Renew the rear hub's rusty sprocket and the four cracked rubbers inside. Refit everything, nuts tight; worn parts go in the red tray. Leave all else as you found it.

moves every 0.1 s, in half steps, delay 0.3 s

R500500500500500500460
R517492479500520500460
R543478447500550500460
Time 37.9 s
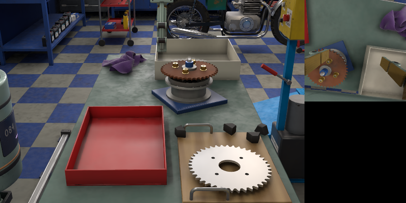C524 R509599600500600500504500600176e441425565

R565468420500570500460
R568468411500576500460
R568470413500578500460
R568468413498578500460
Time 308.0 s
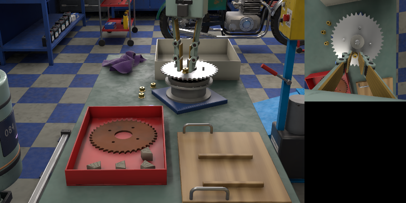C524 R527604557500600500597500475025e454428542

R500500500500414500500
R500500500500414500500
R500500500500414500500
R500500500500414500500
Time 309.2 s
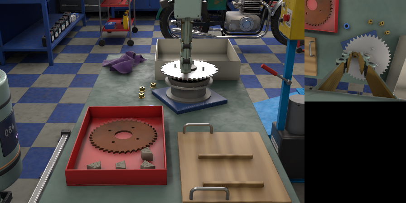C524 R527604557500600500488500599025e454428542

R500500500500414500500
R500500500500414500500
R500500500500414500500
R500500500500412498500
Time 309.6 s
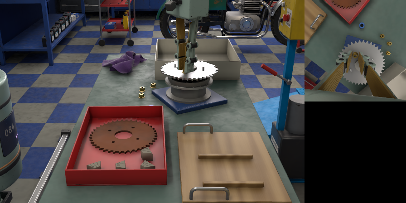C524 R527604557500600500432500574025e454428542

R500500500500418498484
R498500500500448500500
R500500500
R500500500500498500500
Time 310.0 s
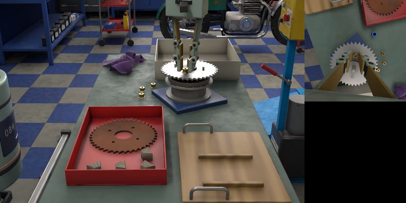C524 R527604557500600500404500528025e454428542

hold
hold
R500500500500506500493
R500500500500534500500
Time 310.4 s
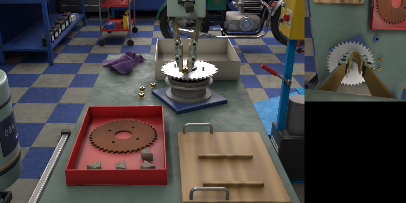C524 R527604557500600500401500513016e454428542

R500500500500566500500
R500500500500584500500
R500500500500588500500
R500500500500588500500
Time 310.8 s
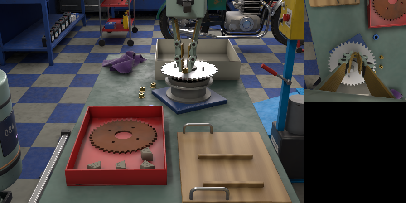C524 R527604557500600500406500535016e454428542

R500500500500586500500
R500500500500586500500
R500500500500586500500
R500500500500586500500
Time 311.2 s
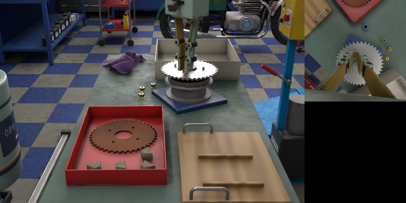C524 R527604557500600500445500583016e454428542

R500500500500586500500
R500500500500588500500
R500500500500586500500
R500500500500586500500
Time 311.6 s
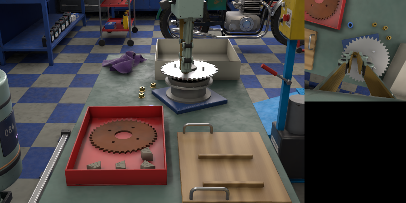C524 R527604557500600500503500600016e454428542

R500500500500586500500
R500500498502586500500
R500500500500588500500
R500500500500588500500
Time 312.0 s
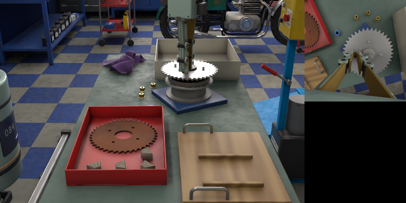C524 R527604557500600500560500580016e454428542

R500500500500588500500
R500500500502586500500
R500500500500586500500
R500500500500586500500
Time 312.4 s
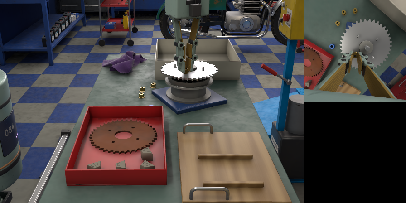C524 R527604557500600500596500529016e454428542

R500500500500586500500
R500500500500586500500
R500500500500588500500
R500500500500588500500
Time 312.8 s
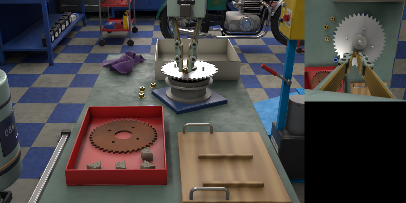C524 R527604557500600500597500476016e454428542

R500500500500586500500
R500500500500580500510
R500500500500552500509
R500500500500522500500
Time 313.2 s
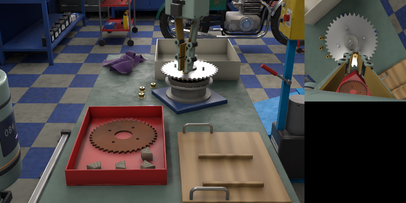C524 R527604557500600500559500419016e454428542

hold
R500500500500494500500
R500500500500464500500
R500500500500432500500
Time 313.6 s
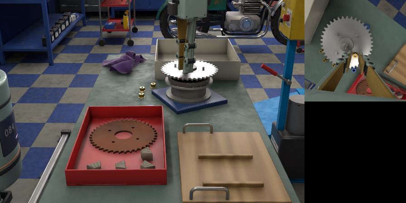C524 R527604557500600500538500407025e454428542

R500500500500414500500
R500500500500412500500
R500500500500414500500
R500500500500414500500
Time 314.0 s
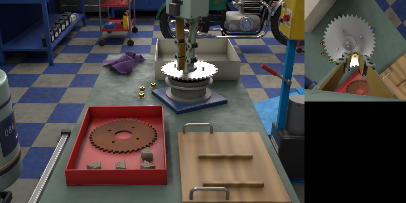C524 R527604557500600500565500424025e454428542

R500500500500414500500
R500498500500412500500
R500498500500414500500
R500500500500414500500
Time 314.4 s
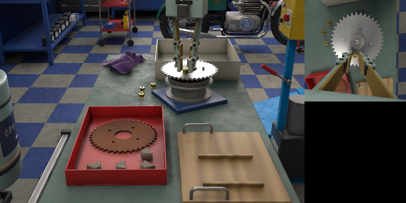C524 R527604557500600500599500483025e454428542

R500500500500414500500
R500500500500414500500
R500500500500414500500
R500500500500412500500
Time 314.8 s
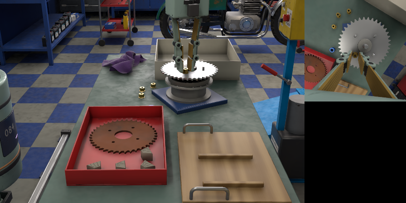C524 R527604557500600500590500544025e454428542

R500500500500414500500
R500500500500414500500
R500500500500414500500
R500500500500412500500
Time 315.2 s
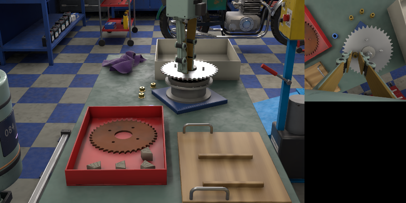C524 R527604557500600500548500588025e454428542

R500500498500412500500
R500500500500414500500
R500500500500414500500
R500498500500414500500
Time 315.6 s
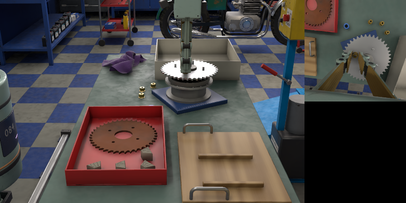C524 R527604557500600500487500599025e454428542

R500500500498414500500
R500500500498414500500
R500500500500414500500
R500500500500414500500
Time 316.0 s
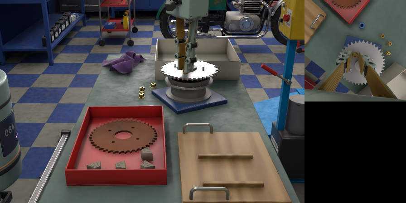C524 R527604557500600500432500574025e454428542

R500500500500418500484
R500500500500446500500
hold
R500500500
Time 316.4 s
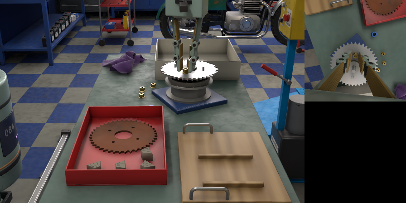C524 R527604557500600500404500529025e454428542

hold
R500500500500502500493
hold
R500500500500500500500
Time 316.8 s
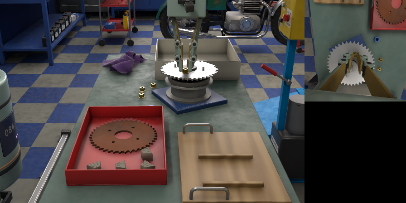C524 R527604557500600500401500513016e454428542

hold
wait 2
R500500500500534500500
R500500500500568500500
R500500500500586500500
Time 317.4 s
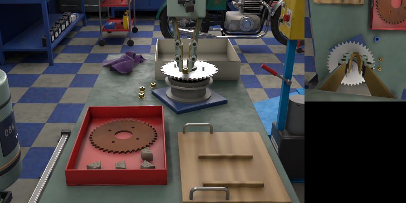C524 R527604557500600500401500513016e454428542

R500500500500588500500
R500500500500588500500
R500500500500586500500
R500500500500586500500
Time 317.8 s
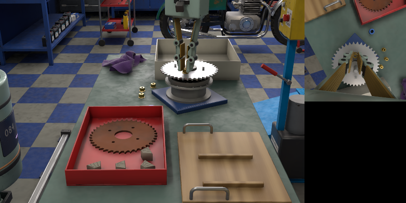C524 R527604557500600500422500562016e454428542

R500500500500586500500
R500500500500586500500
R500500500500588500500
R500500500500586500500
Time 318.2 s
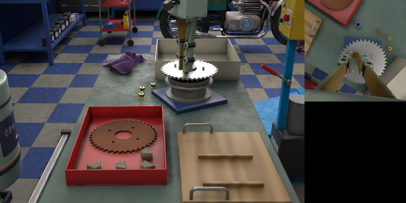C524 R527604557500600500465500594016e454428542

R500500500500586500500
R500500500500586500500
R500500500500588500500
R500500500500588500500
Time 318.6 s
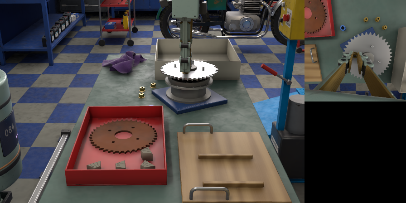C524 R527604557500600500533500594016e454428542

R500500500500588500500
R500500500500586500500
R500500500500586500500
R500500498500586500500
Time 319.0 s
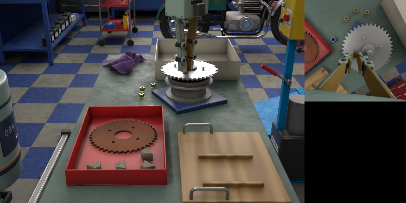C524 R527604557500600500582500557016e454428542

R500500498500586500500
R500500500500586500500
R500500500500586500500
R500500500500586500500
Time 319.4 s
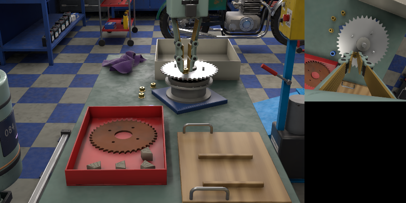C524 R527604557500600500600500499016e454428542

R500500498500588500500
R500500498500588500500
R500500500500586500500
R500500500500580500510
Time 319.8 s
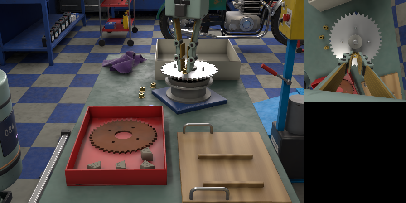C524 R527604557500600500581500441016e454428542

R500500500500552500509
R500500498500522500500
hold
R500500500500494500500
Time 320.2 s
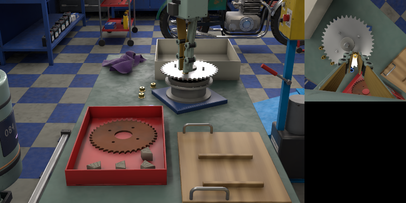C524 R527604557500600500540500408020e454428542

R500500502500464500500
R500500500500432500500
R500500500500414500500
R500500500500412500500
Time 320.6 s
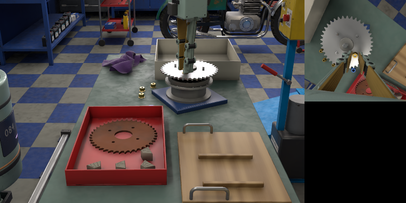C524 R527604557500600500541500409025e454428542

R500500500500412500500
R500500500500412500500
R500500500500414500500
R500500500500414500500
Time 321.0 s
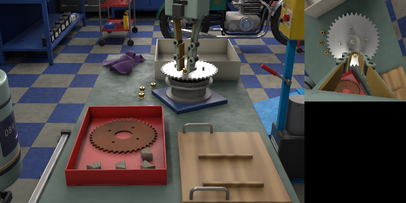C524 R527604557500600500585500447025e454428542

R500500500500412500500
R500500500500412500500
R500500500500412500500
R500500500500414500500
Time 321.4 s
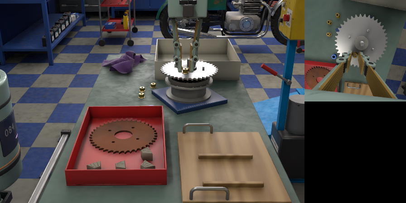C524 R527604557500600500600500507025e454428542

R500500500500414500500
R500500500500414500500
R500498500500414500500
R500498500500412500500
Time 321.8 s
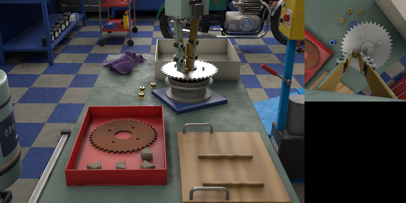C524 R527604557500600500577500564025e454428542

R500500500500412500500
R500500500500412500500
R500500500500414500500
R500500500500414500500
